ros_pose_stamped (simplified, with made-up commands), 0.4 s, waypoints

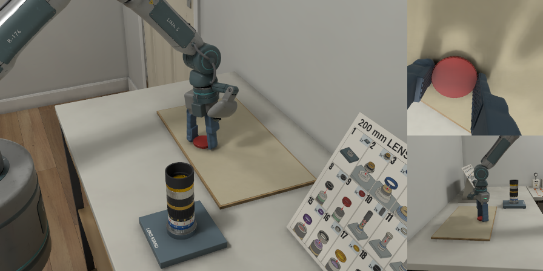R 634 -7 25, 5 -12 -99, 48 -87 13, 55. Base. Camera 172 -1038 757, 33 78 -53, 92 -40 0
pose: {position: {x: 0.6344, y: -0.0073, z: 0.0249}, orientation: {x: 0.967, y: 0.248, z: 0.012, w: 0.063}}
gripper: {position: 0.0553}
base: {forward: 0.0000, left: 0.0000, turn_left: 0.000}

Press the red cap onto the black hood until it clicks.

pose: {position: {x: 0.5878, y: -0.0859, z: 0.1245}, orientation: {x: 0.967, y: 0.248, z: 0.013, w: 0.064}}
gripper: {position: 0.0427}
base: {forward: 0.0002, left: -0.0001, turn_left: 0.000}
